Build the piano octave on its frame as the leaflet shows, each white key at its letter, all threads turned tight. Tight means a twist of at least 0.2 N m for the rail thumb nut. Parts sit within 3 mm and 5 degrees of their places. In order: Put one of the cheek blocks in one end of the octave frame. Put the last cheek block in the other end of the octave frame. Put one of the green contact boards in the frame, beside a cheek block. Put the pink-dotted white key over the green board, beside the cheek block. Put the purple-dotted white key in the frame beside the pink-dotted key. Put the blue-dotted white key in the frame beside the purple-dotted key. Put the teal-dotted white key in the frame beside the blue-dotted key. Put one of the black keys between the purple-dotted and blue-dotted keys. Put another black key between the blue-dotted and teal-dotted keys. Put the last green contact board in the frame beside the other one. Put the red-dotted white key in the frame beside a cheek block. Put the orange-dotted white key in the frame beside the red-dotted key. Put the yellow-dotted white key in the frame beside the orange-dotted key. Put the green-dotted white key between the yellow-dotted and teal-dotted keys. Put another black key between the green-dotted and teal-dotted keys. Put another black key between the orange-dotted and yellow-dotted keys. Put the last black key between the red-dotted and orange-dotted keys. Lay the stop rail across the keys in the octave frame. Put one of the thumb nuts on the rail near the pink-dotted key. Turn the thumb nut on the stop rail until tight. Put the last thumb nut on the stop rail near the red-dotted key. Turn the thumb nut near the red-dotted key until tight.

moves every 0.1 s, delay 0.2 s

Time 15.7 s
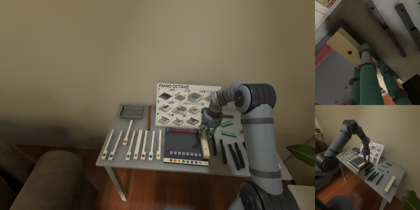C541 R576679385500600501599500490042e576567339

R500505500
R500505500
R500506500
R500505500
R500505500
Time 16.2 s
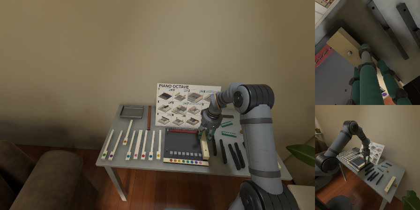C541 R576682385500600501599500490042e576569340

R500505500
R500506500
R500505500
R500505500
R500505499
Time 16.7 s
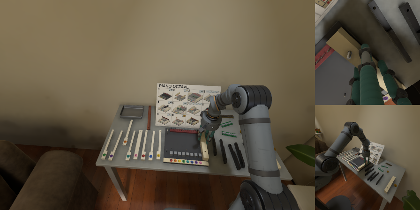C541 R576685385500600501599500490042e576570341

R500504500
hold
hold
R500500500
hold
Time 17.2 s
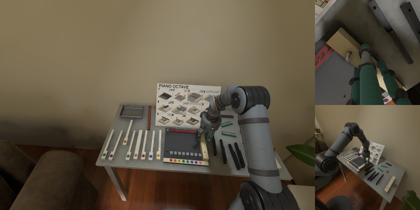C541 R576686385500600501599500490042e576572343

hold
hold
R500500500500500500510
R500500500500500500506
hold
hold
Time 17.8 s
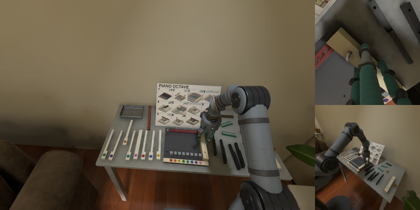C541 R576686385500600501599500490045e576572342

R500498500
R500491501
R501481500
R504469500
R511464499500500500508
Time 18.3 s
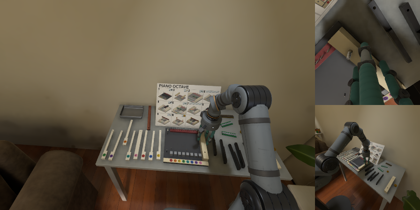C541 R576684385500600501599500490048e576571342

R527473497
R543485495
R552495494
R553499493
R551500493500499499500
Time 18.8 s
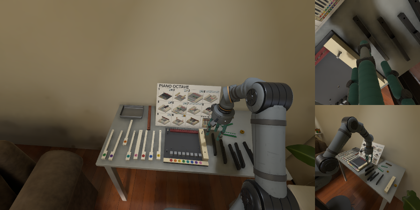C541 R590670384500600501600500490056e582563335

R551500494
R552500494
R553500494
R552500494
R552500494
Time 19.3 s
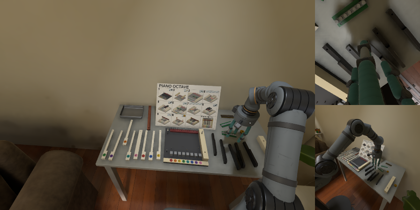C541 R618670380500600501600500491056e598566332

R552500494501499499500
R552500494
R552500494
R551501495
R550504495
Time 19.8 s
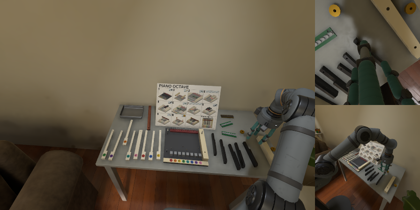C541 R647670376500600501600500492056e613574330

R546509496
R534518497
R521524499
R511523500
R504518501
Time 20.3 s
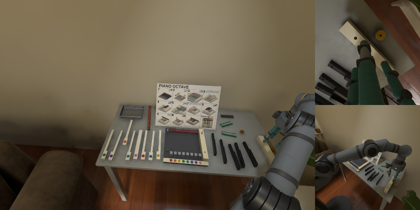C541 R669676372500600501600500492056e627592331

R501509501
R500503501
hold
hold
hold
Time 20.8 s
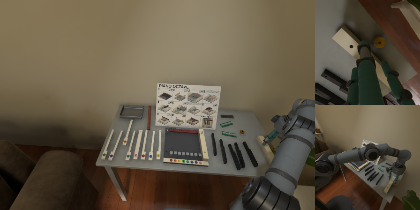C541 R671682373501600501600499492056e629598332

R500502500
R500505499
R500506499
R500506500
R500505500
R500505500
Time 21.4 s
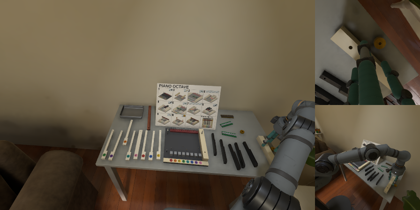C541 R671684372501600501600499492056e629598332

R500505500
R500506500
R500506500
R500506500
R500506500
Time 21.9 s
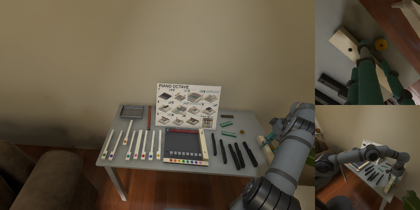C541 R671687372501600501600499492056e629600332

R500505500
R500503500
hold
hold
R500500500500500500476
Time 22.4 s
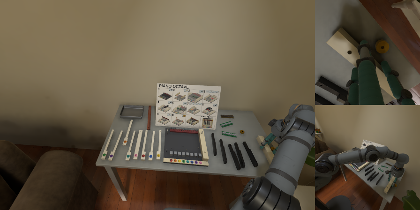C541 R671689372501600501600499492056e629601332

hold
hold
hold
hold
hold
hold
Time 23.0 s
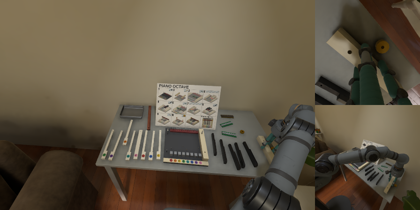C541 R671690372501600501600499492043e629601332

hold
hold
R500492501
R500482501
R499469500
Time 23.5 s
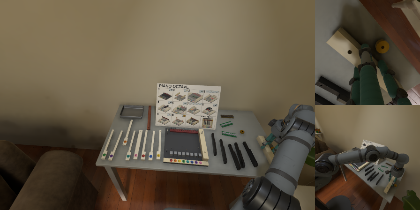C541 R671690372501600501600499492042e629601332

R497459499
R485458501e490469495
R470463503e483461494
R457476504
R449490504
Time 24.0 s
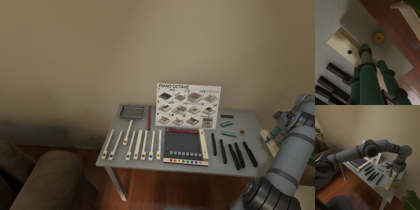C541 R669673373501600502600499492042e626590330

R446498505499501501500
R446499506
R446500505
R446500505
R446499505
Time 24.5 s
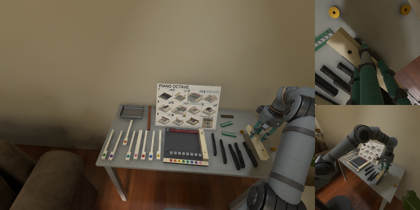C541 R642667376502600502600498491042e611571329

R446499506
R446499506
R447499506
R446500506
R446500506e473497504
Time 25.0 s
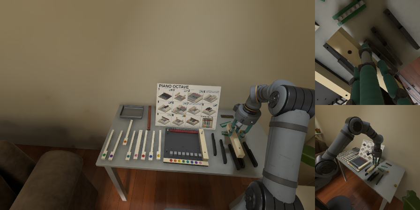C541 R613667380501600502600499491042e595563330

R447499505
R448499505
R447500506
R446500506
R446500506500501501500
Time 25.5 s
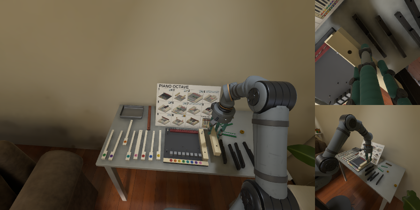C541 R583667383501600502600499491042e580561333

R447499506
R447499506
R447500506
R446500506
R447500506
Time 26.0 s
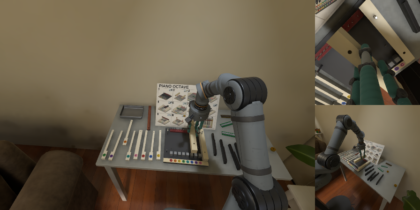C541 R554666387500600502599500490042e563561337

R450499506
R456500505
R469504503
R483509502
R493508501e497508503
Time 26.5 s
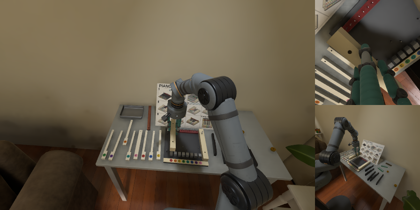C541 R526667390500600501599500490042e546564342

hold
hold
hold
R500500500
R499501500
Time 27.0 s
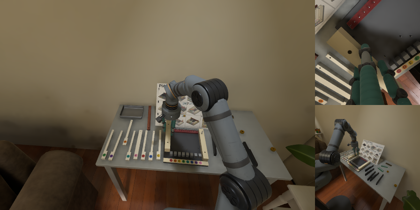C541 R521669391500600502599501490042e543567343

R499502500
R498504501
R499505501
R500505500
R501505499
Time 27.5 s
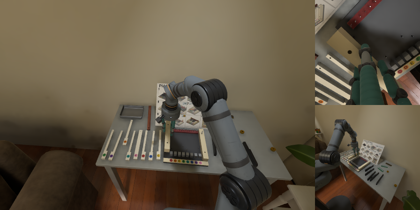C541 R521671391500600502600501490042e542567343

R501506499
R501508499
R500500500499500500500
hold
hold
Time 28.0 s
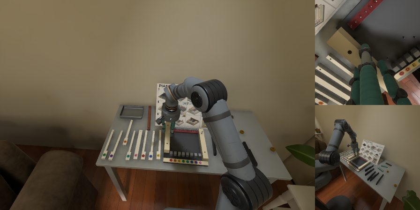C541 R520672392499600504599501490042e542568344

hold
hold
R500500500
R500500500499500499500
R500500499
hold
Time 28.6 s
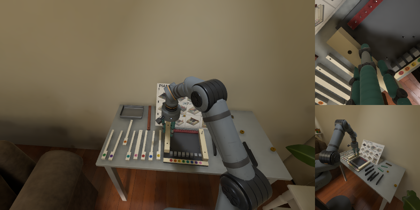C541 R521672391499600503599501490042e542568344

R500501499
R501501500
R501503500
R500505500
R499505500
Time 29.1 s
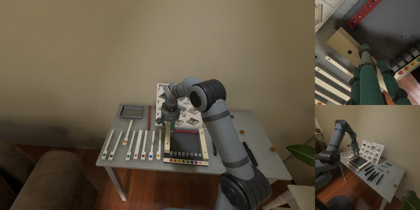C541 R521672391500600502599500490042e542568344

R500505500
R500505500
R500505500
R500506500
R500506500
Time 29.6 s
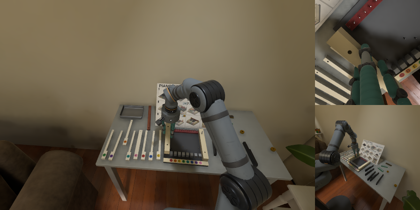C541 R521675391500600502599500490042e541569345

R500505500
R500505500
R500505500
R500505500
R500506500
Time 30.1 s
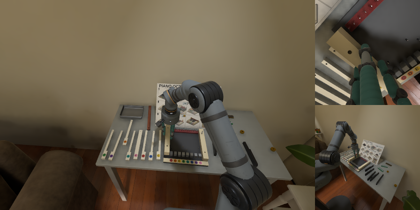C541 R521678391500600502600500490042e541571346

R500506500
R500505500
R500505500
R500505500
R500505500
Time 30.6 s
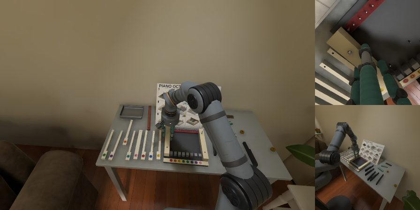C541 R521682391500600502600500490042e541573347

R500505500
R500506500
R500505500
R500505500
R500505500
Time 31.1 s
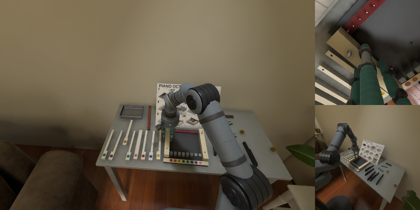C541 R521685391500600502599500490042e540574348

hold
hold
R500502500500500500510
R500502500500500500506
hold
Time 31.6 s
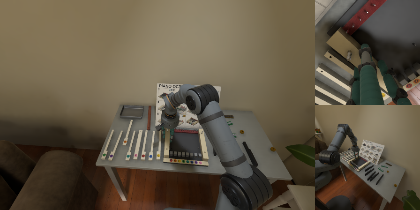C541 R521686391500600501600500490042e540575348

R500499500
R500496500
R500489500
R501480500
R504469500500499499500
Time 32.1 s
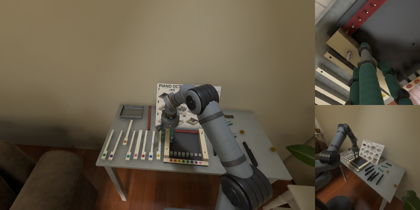C541 R521686391500600501600501490048e540575348

R511465502500496499509
R525474504500490500500
R540487505499485500500
R546495506499483500500
R546499507499483500500
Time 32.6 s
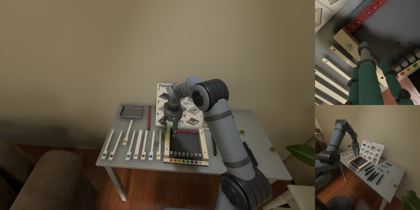C541 R526672392500600502600500498054e546567344

R545500506500483500500
R545500506500482500500
R546500506500482500500
R546501506500483500500
R545501506500483500500
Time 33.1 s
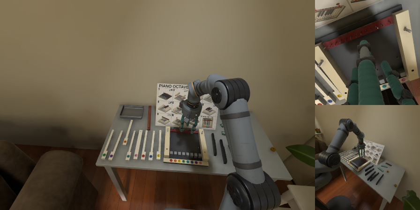C541 R551670395499600501595500530057e560566344

R545500507500482499500
R545500506500482499500
R545500506500482500500
R546500506500483500500
R546501507500483500500
